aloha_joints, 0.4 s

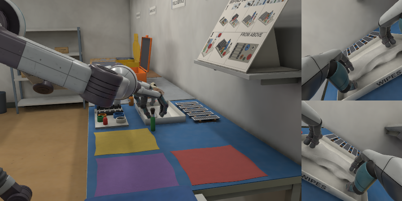R joints 89 7 -91 86 17 -78 86, 755 221 35, 19 1 -98, 98 4 19, 42, tips 21 25 153, 30 88 155, 6 88 155. L joints 35 47 -12 104 30 -56 25, 740 421 38, 20 1 -98, -98 -3 -20, 38, tips 22 -29 153, 30 -88 154, 5 -88 155. Torso joints 468. Base. Camera 512 -1118 455, 16 96 -25, 99 -17 -2
[0.607, 0.820, -0.218, 1.822, 0.523, -0.975, 0.442, 0.32, 0.022, -0.029, 0.153, 0.030, -0.088, 0.154, 0.005, -0.088, 0.155, 1.553, 0.122, -1.586, 1.509, 0.293, -1.357, 1.508, 0.36, 0.021, 0.025, 0.153, 0.030, 0.088, 0.155, 0.006, 0.088, 0.155, 0.468, 0.000, 0.000, 0.000]

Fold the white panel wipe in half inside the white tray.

[0.669, 0.853, -0.227, 1.844, 0.602, -1.096, 0.436, 0.42, 0.022, -0.023, 0.153, 0.030, -0.093, 0.154, 0.005, -0.093, 0.154, 1.592, 0.130, -1.548, 1.542, 0.402, -1.402, 1.460, 0.43, 0.021, 0.022, 0.153, 0.030, 0.093, 0.155, 0.006, 0.094, 0.155, 0.469, 0.000, 0.000, 0.000]
